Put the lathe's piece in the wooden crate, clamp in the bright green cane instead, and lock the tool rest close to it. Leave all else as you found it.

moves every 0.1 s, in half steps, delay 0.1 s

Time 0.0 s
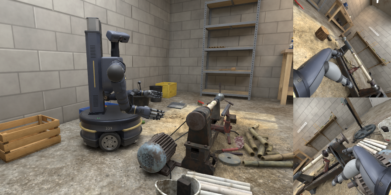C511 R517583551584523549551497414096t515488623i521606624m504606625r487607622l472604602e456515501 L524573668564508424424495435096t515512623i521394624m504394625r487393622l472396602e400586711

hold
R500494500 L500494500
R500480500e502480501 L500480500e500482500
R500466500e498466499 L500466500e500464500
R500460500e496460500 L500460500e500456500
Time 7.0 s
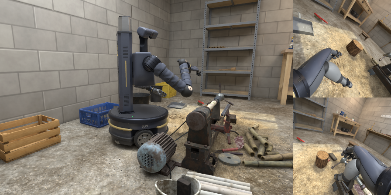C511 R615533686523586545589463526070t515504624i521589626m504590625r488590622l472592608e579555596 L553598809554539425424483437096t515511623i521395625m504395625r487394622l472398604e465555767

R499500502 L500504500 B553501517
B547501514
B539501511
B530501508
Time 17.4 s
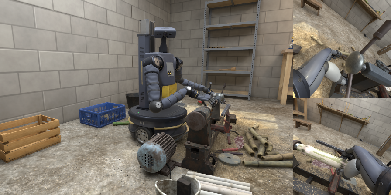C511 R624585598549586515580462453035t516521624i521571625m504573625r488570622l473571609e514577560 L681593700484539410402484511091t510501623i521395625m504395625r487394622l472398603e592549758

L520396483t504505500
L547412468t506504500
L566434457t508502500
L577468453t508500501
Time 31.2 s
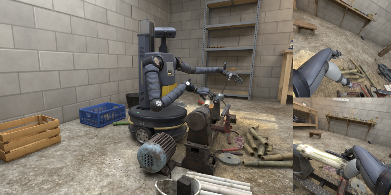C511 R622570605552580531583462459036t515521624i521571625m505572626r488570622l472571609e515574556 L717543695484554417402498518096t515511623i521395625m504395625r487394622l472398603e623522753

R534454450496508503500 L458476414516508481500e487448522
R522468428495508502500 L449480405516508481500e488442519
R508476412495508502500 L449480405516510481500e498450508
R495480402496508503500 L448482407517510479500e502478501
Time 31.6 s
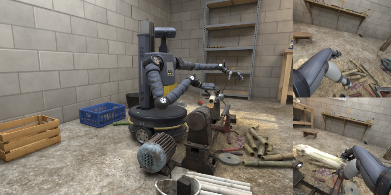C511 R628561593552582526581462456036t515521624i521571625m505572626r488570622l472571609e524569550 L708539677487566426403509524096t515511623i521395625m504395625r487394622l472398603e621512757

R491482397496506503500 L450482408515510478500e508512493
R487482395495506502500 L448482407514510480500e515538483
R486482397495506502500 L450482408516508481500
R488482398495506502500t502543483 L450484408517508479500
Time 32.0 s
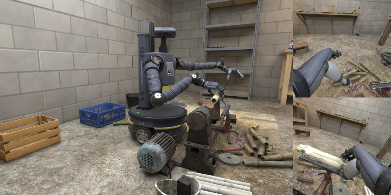C511 R626557570551583521580462453036t515521624i521571625m505572626r488570622l472571609e516560539 L697536657493575435408520533096t515511623i521395625m504395625r487394622l472398603e623513756

R488484398496508503500 L451482409517508479500
R488482398496508503500 L455482415516508481500
R488482398495506502500 L460484424513508482500
R487484404496506503500 L468490444511506487500
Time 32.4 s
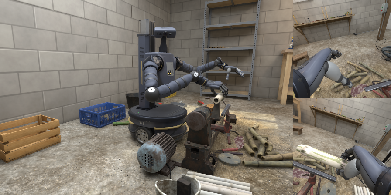C511 R623554548551585516578462450036t515521624i521571625m505572626r488570622l472570609e507550531 L687532639501583445414529542096t515511623i521395625m504395625r487394622l472398603e630524746

R489486414496506503500 L478492464506504492500
R492488436 L490496484
R495492460497504501500 L498500495
R498494481 L500500500500500500500
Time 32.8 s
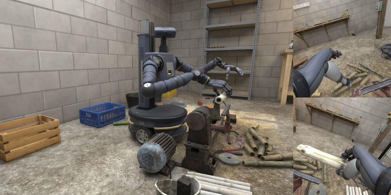C511 R621552531550586513577463449036t515521624i521571625m505572626r488570622l472570609e501543527 L683531632504585448416531545096t515511623i521395625m504395625r487394622l472398603e634529738

L500500500
hold
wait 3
R499500502
hold
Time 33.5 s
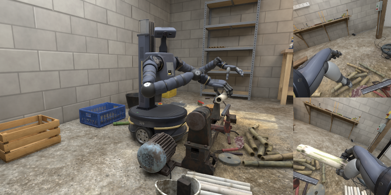C511 R621551530550586511577462448036t515521624i521571625m505572626r488570622l472570609e501542526 L683531632504585448416531545096t515511623i521395625m504395625r487394622l472398603e634529738

hold
hold
B496500505
B485500519
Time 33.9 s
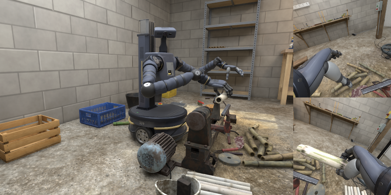C511 R621551530550586511577462448036t515521624i521571625m505572626r488570622l472570609e501543526 L683531632504585448416531545096t515511623i521395625m504395625r487394622l472398603e634529738

R499496502 L498498504 B472500536
R500494504 B467499549
Rt503543482 L500498504 B474499545
hold
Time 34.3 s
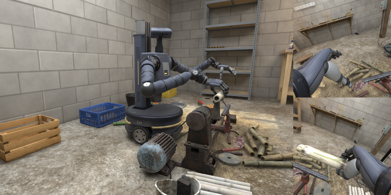C511 R620551544549586515580462454036t515521624i521571625m505572626r488570622l472570609e500543531 L674531650508585448413531538096t515511623i521395625m504395625r487394622l472398603e621529750

R501502498 L502502496 B499500508
R500502496 B502500493
B501500485
R498498499 B501500480
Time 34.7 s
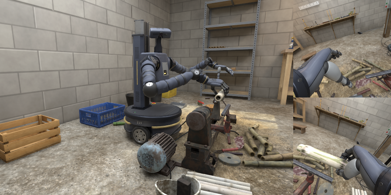C511 R622551547548586516582462456036t516521624i521571625m505572626r488569621l472570609e504543531 L674531655509585449412531536096t515511623i521395625m504395625r487394622l472398603e614529756

B501500475
R498498499 L499500497 B501500471
R498498499 B500500467
B500500463
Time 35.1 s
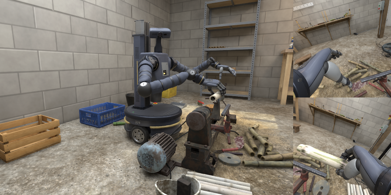C511 R614551539549586513578462450036t516521624i521571625m505572626r488569621l472570609e496543532 L673531642505585448415531543096t515511623i521395625m504395625r487394622l472398603e621529748

B501500460
B502500456
B502500451
R498498499 B501500446
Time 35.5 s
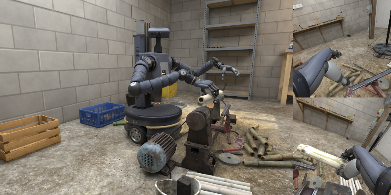C511 R598551527551586506571462441036t516521624i521571625m505572626r488569621l472570609e480543535 L670531622499585448421531553096t515511623i521395625m504395625r487394622l472398603e631529735

B501500443
L499498497 B502500440
L501500498 B503500437
B502500433
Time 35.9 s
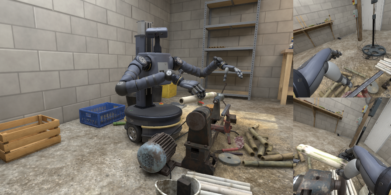C511 R573551514551586497560462429036t516521624i521571625m505572626r488569621l472570609e460542542 L661531595490585449432531566096t515511623i521395625m504395625r487394622l472398603e642529714

B502500429
R497498501 L497498501 B502500427
B503500424
B503500422
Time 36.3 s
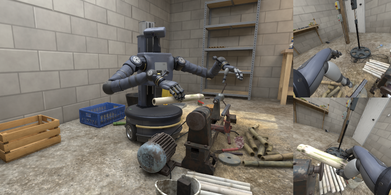C511 R541551505549586487543463418036t516521624i521571625m505572626r488569621l472570609e436542556 L644531565479585452447531579096t515511623i521395625m504395625r487394622l472398603e650529685

B503500419
B503500417
B503500415
B502500414
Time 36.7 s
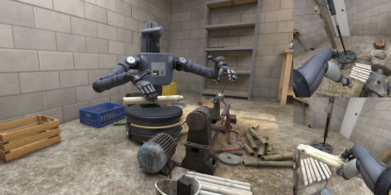C511 R503551502545586475522462410036t516521624i521571625m505572626r488569621l472570609e414542577 L617531536468585459468531589096t515511623i521395625m504395625r487394622l472398603e653529652

L499502497 B501500412
B500500412
B502500413
B503500413
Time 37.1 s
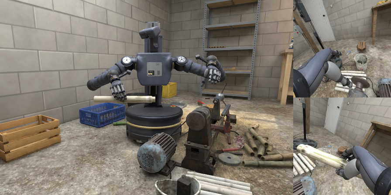C511 R462552510537586465498463407036t516521624i521571625m505572626r488569621l472570609e396542605 L581531513459585468492531595096t515511623i521395625m504395625r487394622l472398603e646530615

R500498500 B504500413
B504500412
B504500412
B504500413
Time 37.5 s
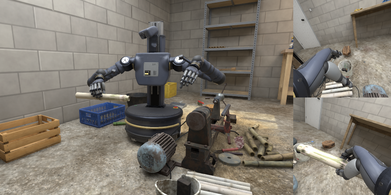C511 R426551528526586456474462411036t516521624i521571625m505572626r488569621l472570609e386542637 L542531500452585480517531594096t515511623i521395625m504395625r487394622l472398603e630529583

B503500414
B503500416
B503500418
B503500420
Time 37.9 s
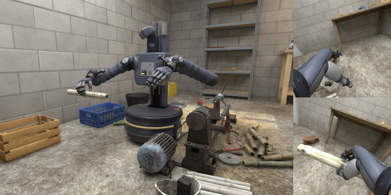C511 R396551554514586451453462420036t516521624i521571625m505572626r488569621l472570609e385542670 L500531497448585493540531586096t515511623i521395625m504395625r487394622l472398603e607529555

B502500421
B502500424
B502500428
B502500431
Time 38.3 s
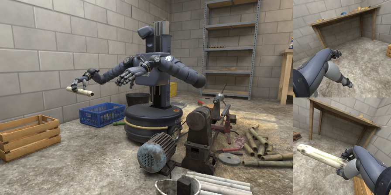C511 R374551584503586449436462433036t516521624i521571625m505572626r488569621l472570609e391542699 L463531505448585505559531575096t515511623i521395625m504395625r487394622l472398603e580529536

B502500434
B502500437
R501498498 B502501440
Re496494500 L503498499 B502501444
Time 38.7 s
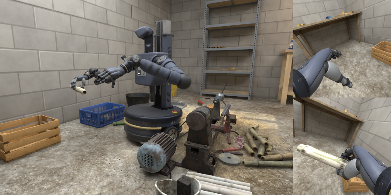C511 R363551612493586449424462447036t516521624i521571625m505572626r488569621l472570609e401542723 L434531517450585515572531562096t515511623i521395625m504395625r487394622l472398603e554529525

B502501448
B502501453
Rr500495499l500497499 B501501457
B501501461
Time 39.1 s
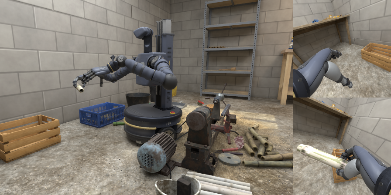C511 R357551635485586451417462459036t516521624i521571625m505572626r488569621l472570609e412542740 L414531530453585523581531550096t515511623i521395625m504395625r487394622l472398603e532529520

B501501465
R501500498 B502501470
B501501475
L501500498 B501501479
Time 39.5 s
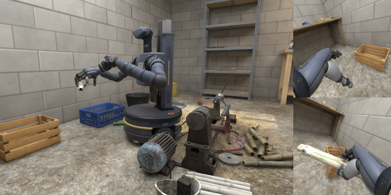C511 R356551651480586453413462468036t516521624i521571625m505572625r488569622l472570609e421542750 L401531541456585527585531542096t515511623i521395625m504395625r487394622l472398603e517529518

L503500499 B501501484
R501498498 B501501490
B500501494
hold
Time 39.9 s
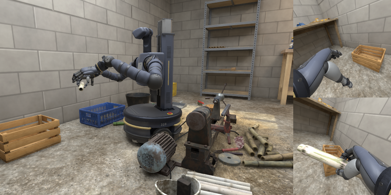C511 R355551657478586454412462472036t516521624i521571625m505572625r488569622l472570609e426542754 L396531546457585529587531538096t515511623i521395625m504395625r487394622l472398603e510529518

hold
L501500498
hold
hold
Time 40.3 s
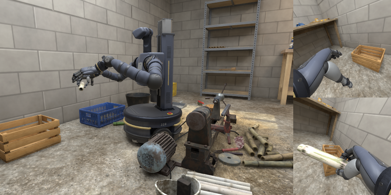C511 R355551658478586454412462472036t516521624i521571625m505572625r488569622l472570609e426542754 L396531546457585529587531538096t515511623i521395625m504395625r487394622l472398603e510529518

hold
B504500496
B515500483
B531499463
R499502502 L495502502 B544497443
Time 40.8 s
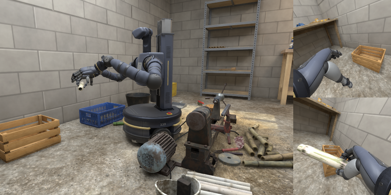C511 R353551657478586454412462472036t516521624i521571625m505572625r488569622l472570609e424542754 L394531545457585529587532538096t515511623i521395625m504395625r487394622l472398603e507529517

R497502505 B548496436
B543497443
Rt501543482m500488496 B530497459
B514498478
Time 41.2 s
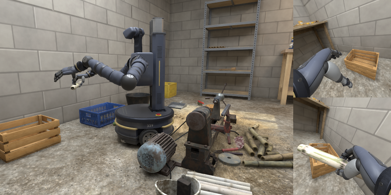C511 R337551676472586458408463486036t516521624i521571625m505572625r488569622l472570609e422542761 L360531559462585535592531524096t515511623i521395625m504395625r487394622l472398603e468530515

R504496497 L505496498 B508498498
B515498517
B527499531
R497502496 L499504497 B537500540
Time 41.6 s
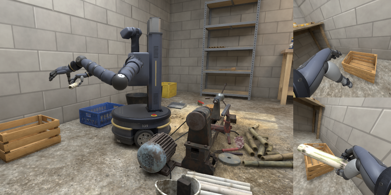C511 R332551679470586458408462488035t515521624i520571625m504572625r487569622l472570609e418542762 L353530561462585536592531522096t515511623i521395625m504395625r487394622l472398603e459529515

B546500548
B554501555
R498500499 L500502500 B560502564
B564503569
